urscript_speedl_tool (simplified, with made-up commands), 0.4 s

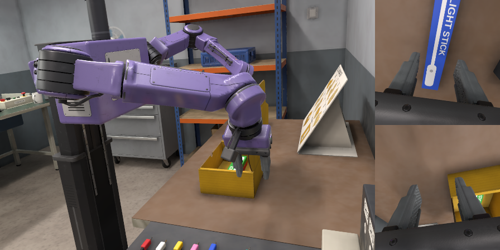R 124 314 672, 15 93 34, -92 0 39, 52. L 209 365 1270, 0 100 0, 44 0 90, 52. Base. Camera 443, -3 27 96, 100 9 0

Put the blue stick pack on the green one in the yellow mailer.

right: speedl(in_tool([0.000, 0.000, 0.000, 0.00, 0.00, 0.00]), a=5)
right: rq_move(115)
left: speedl(in_tool([0.005, -0.001, 0.116, 0.00, 0.00, 0.00]), a=5)
left: rq_move(113)
set_base([0.000, 0.000, 0.000])
